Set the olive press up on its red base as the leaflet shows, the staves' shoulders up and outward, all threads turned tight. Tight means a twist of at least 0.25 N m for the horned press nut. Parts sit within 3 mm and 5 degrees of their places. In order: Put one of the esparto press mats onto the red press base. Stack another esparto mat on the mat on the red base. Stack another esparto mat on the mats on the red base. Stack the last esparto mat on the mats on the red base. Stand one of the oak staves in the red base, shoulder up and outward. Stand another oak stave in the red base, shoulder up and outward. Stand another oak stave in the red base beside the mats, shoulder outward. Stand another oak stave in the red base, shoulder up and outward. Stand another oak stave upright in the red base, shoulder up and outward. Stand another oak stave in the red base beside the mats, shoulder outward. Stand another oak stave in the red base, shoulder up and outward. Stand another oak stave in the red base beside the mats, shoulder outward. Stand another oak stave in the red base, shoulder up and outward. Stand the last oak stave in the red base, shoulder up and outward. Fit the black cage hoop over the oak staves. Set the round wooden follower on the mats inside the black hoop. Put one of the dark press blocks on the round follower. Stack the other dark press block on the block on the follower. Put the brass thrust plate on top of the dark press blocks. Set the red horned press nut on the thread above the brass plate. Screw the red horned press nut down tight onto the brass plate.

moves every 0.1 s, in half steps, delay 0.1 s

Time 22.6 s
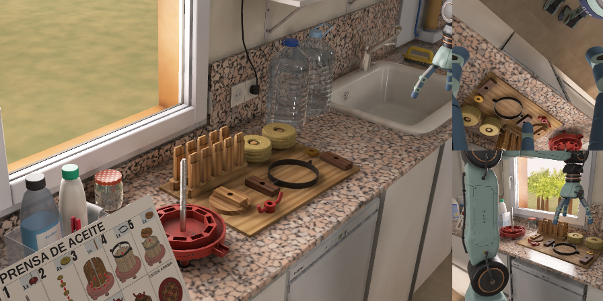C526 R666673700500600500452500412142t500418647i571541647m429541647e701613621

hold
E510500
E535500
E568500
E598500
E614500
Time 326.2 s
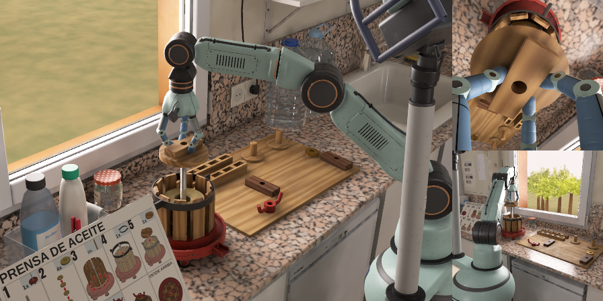C526 R478686631500600500422500563036t500465647i517513644m482512644e563639619

R500516503498498499500
R500520503
R499524502
R500532500
R500542500
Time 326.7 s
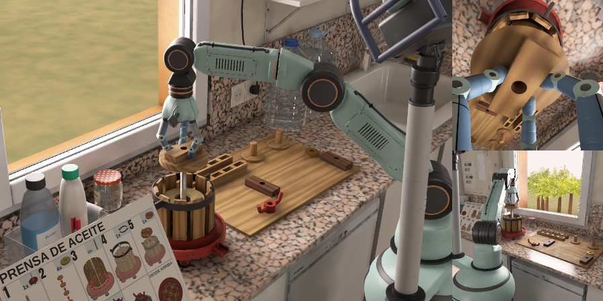C526 R478690631500600499421501562036t500465647i517513644m482512644e563639619

R500552500
R500560500
R500562500
R500564500
R500558500
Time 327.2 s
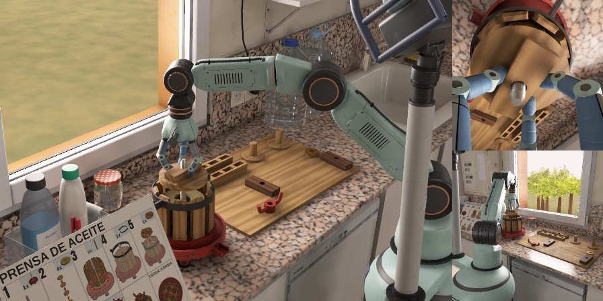C526 R478705631500600499422501562036t500465647i517513644m482512644e564638620

R502552501
R502538501
R500524500
R500510500
hold
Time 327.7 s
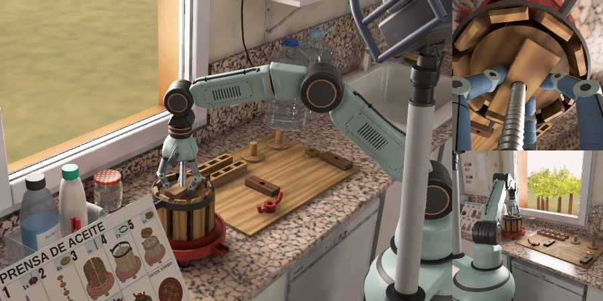C526 R478717631500600499422501562036t500465647i517513644m482512644e563640620

hold
R500500500t500512496i499495499m501496499
Rt500499500i499500500m501500500
Rt500498500i502501500m498501500
Rt500496500i504501500m496501500
Rt500492500i515507501m486506501
Rt500491500i519508502m482507502
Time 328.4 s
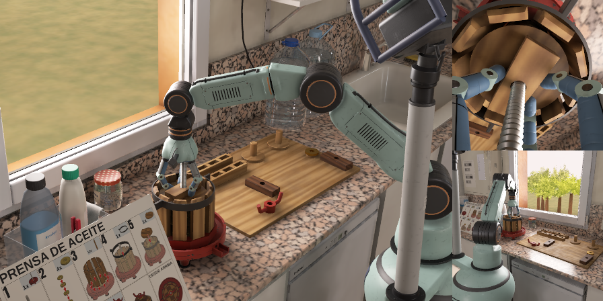C526 R478718631500600499422501562043t500461647i519514644m480514644e563640620

Rt500497500i514506502m487506502
Rt500503499i507502501m493503501
R500488500t500502500i504501501m495502501
R500466500i503501500
R511452513i503501500
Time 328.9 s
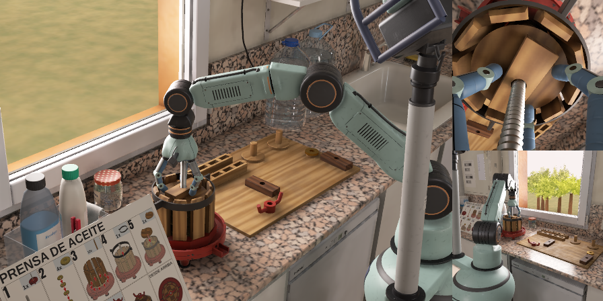C526 R478716631500600499422501562068t500457647i536521647m464521646e563640620

R526452536
R544466562500502500500
R558482577
R570496581500502500500
R575504580500502500500
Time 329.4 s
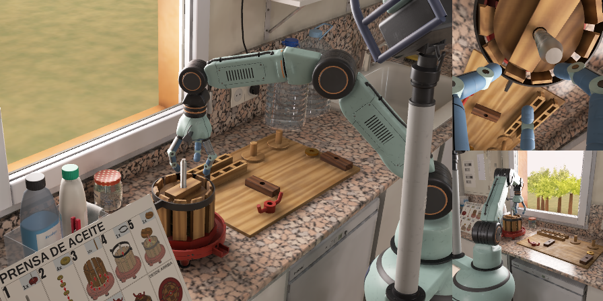C526 R489707645500600499422500563071t500456647i538522647m462522647e571632624

R576510576500504500500
R577514574500504500500
R581516572500504500500
R582518570501504498500
R582518567501504498500
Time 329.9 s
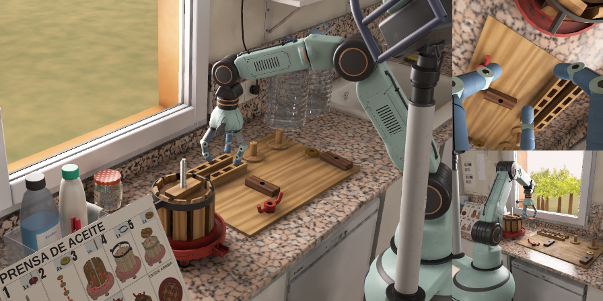C526 R510711665499600499424500565071t500456647i538522647m462522647e585623631

R585520567501504498500
R584522564501504498500
R584522564500504500500
R586524565500504500500
R587524564501504498500
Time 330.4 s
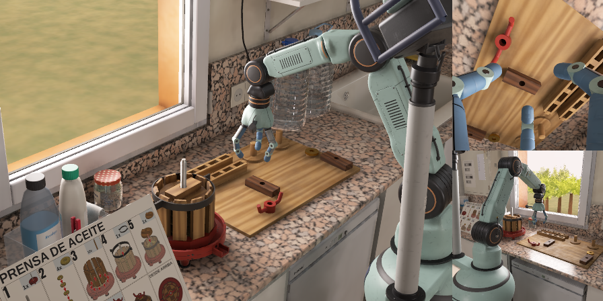C526 R533717683499600499427500568071t500456647i538522647m462522647e595619635

R586524563501504498500
R586524563
R586524563501504498500
R586524563
R586524563501504498500
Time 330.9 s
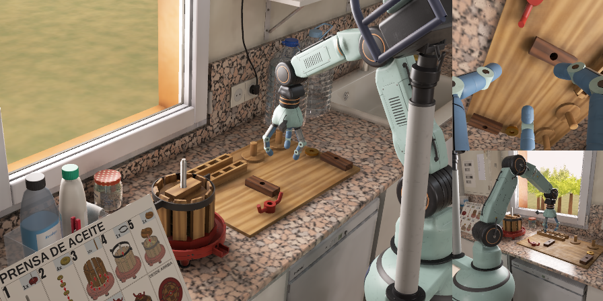C526 R556723701499600499429500570071t500456647i538522647m462522647e603618641

R584524561
R587526564501502498500
R586526565503502500500
R585526567503504500500
R583524566
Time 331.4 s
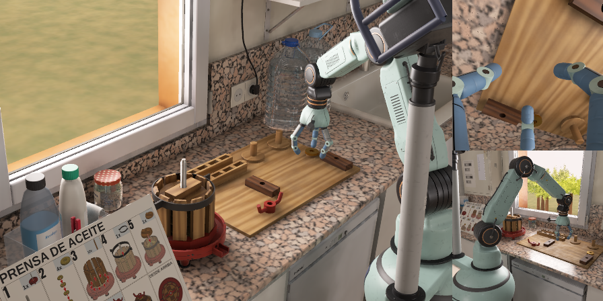C526 R579730718499600500431500572071t500456647i538522647m462522647e609620650

R583526566501502498500
R580528566
R581532569501502498500
R578534567
R566536558
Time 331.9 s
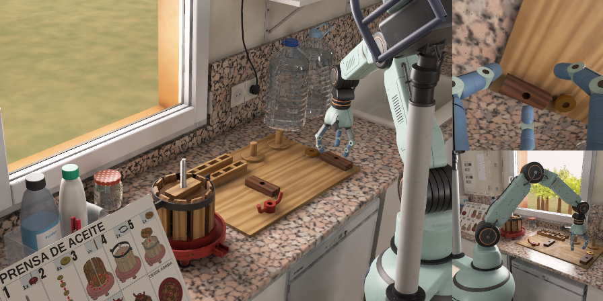C526 R601738736499600499432500573071t500456647i538522647m462522647e615627664

R550538544
R528530526
R512516511
hold
hold
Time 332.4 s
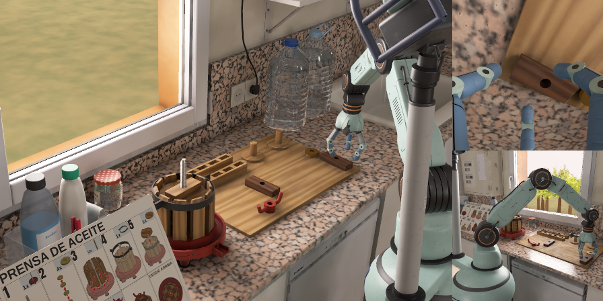C526 R611745745500600500432500573071t500456647i538522647m462522647e620635673

R498514503
R496530505
R496538505
R498536503501498498500
R499530502
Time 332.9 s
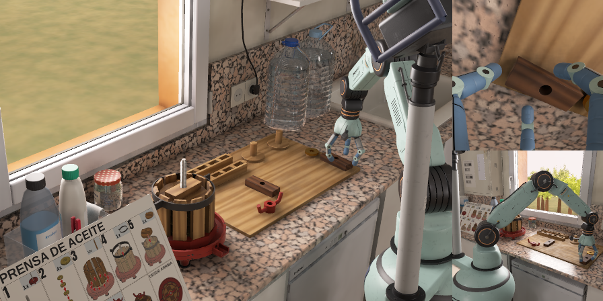C526 R610751746500600500432500573071t500456647i538522647m462522647e619637675

R500524500
hold
R500504500
hold
Rt500505500i496498500m505498500
hold
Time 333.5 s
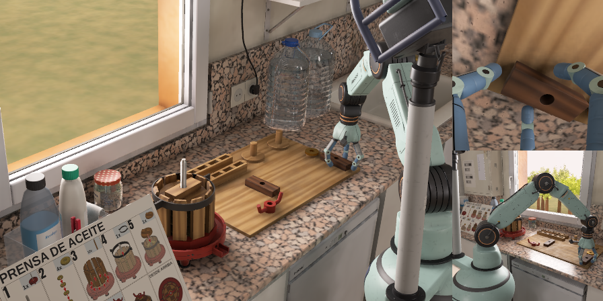C526 R610755746500600501432500573071t500456647i538522647m462522647e618640677

Rt500505500i496498500m505497500
Rt500506500i496497500m504497500
Rt500506500i496497500m504497500
Rt500506500i496497500m505497500
Rt500506500i496498500m505497500
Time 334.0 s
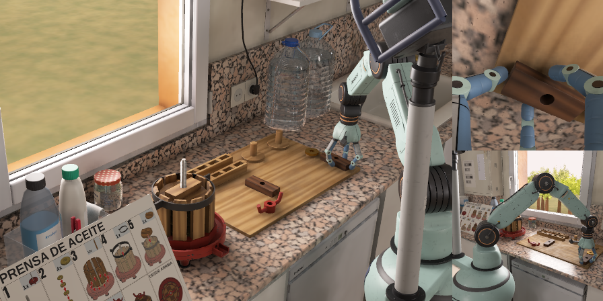C526 R610755746500600501432500573055t500466647i532518647m469518647e618640677

Rt500506500i496498500m505497500
Rt500506500i496498500m505497500
Rt500506500i496498500m505497500
Rt500503500i496498500m501500500
Rt500505498i494497498m507497497
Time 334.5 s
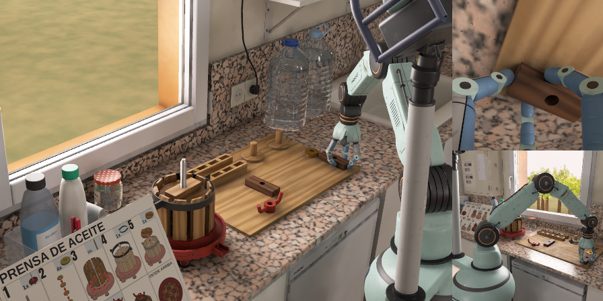C526 R610755746500600501432500573043t500473647i528516647m474514647e618640677

Rt500509496i487493495m513493494
Rt500511495i485492494m516491493
Rm515492494
Ri485494494m516493494
Ri484494494m516494494
Rm517494494
hold
R500490500m517495494
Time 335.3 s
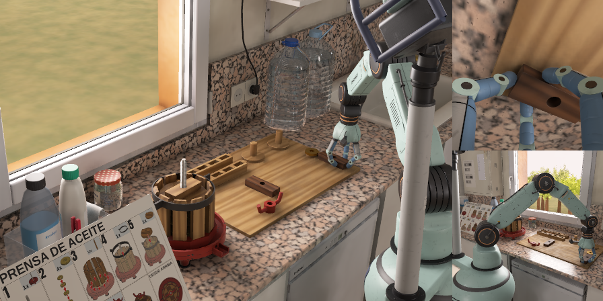C526 R610755746500600501432500573037t500477645i526514646m476512646e618640677

R498472499i483495494
R485456484
R461450462
R443450443i482494493m519494492
R431454432
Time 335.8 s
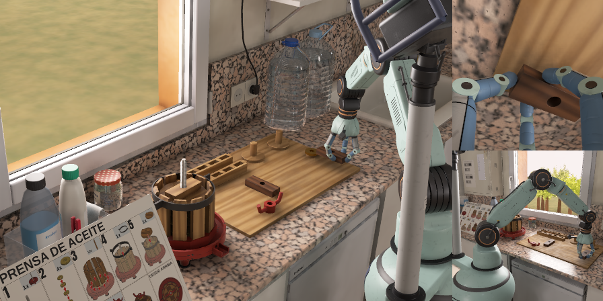C526 R606747742500600501432500573037t500477645i526514646m476513646e617634672

R428458430
R426460426499498502500
R424462424
R424464427i481495493m520495492
R424464427497498500500
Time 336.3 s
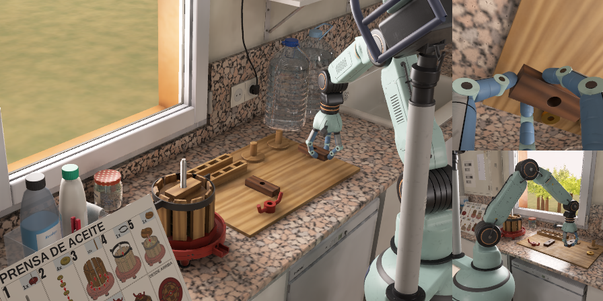C526 R587736723500600501431499572037t500478645i526514646m476513646e611623656

R426466428
R424464427499496502500i482495494m519496493
R426464426
R424464427499496502500
R424464427499496502500t500506498i480495492
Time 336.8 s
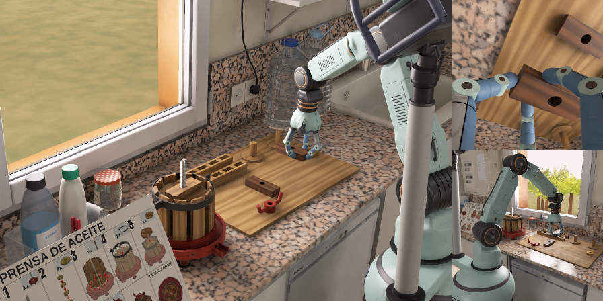C526 R569727705500600501429500571037t500478645i526514646m476514646e607617642

R424462427499496502500t500505498m519495492
R424460427500496500500
R426460428500494500500i481496493
R426460431499494502500t500505499
R426458431
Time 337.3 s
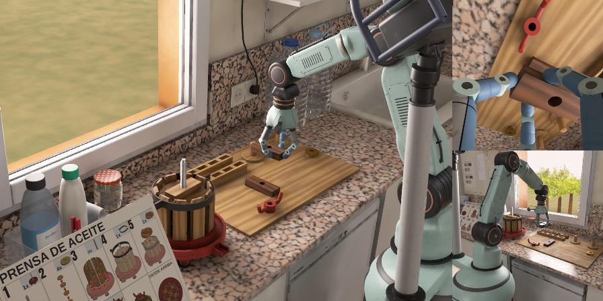C526 R547716683501600501426500568037t500478645i526515646m476514646e605614632

R428456430497496500500
R427458427497496500500t500504498
R428460430499496502500
R428460430i480496492m520496492
R429460428499498502500
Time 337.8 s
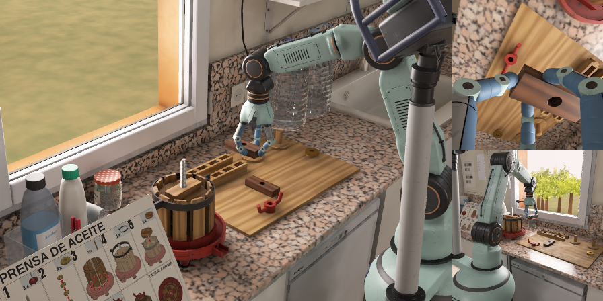C526 R527704664500600501424500565037t500478645i526515646m476514646e600614626

R427462427t500504499
R426462426499498502500
R427466427t500503499
R427466427500498500500
R426468426
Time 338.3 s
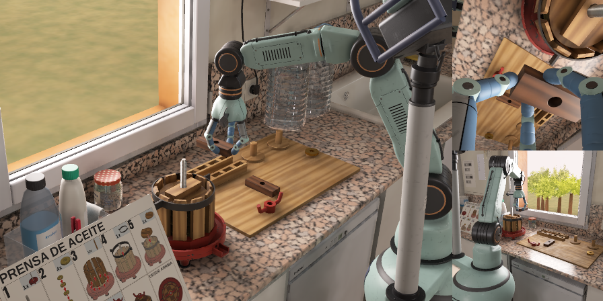C526 R507694644500600500423500564037t500478645i526515646m476514646e590618622

R424472424499498502500
R434484432
R449496448
R468504466
Rt500503499
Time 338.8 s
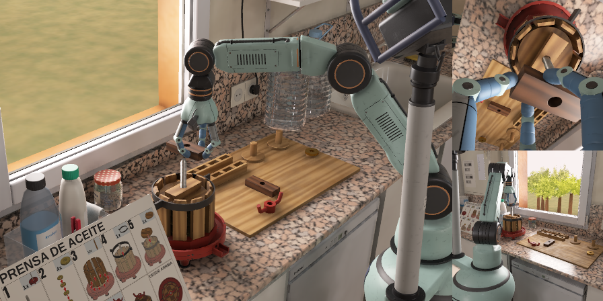C526 R489688625500600500422500563037t500478645i526515646m476514646e576626616

hold
hold
hold
R503506500503500502500
R507514498505500504500
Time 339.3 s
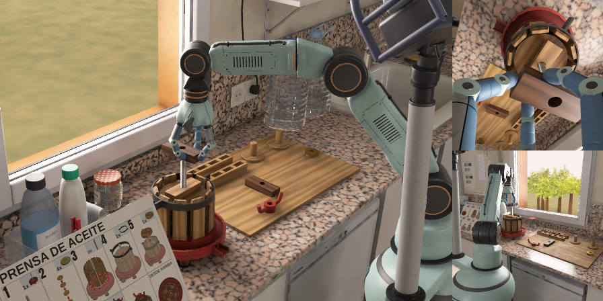C526 R488689623500600500422500563037t500478645i526515646m476514646e574627616

R505520496505500504500
R503522500
R500528500
R499534502
R500546500
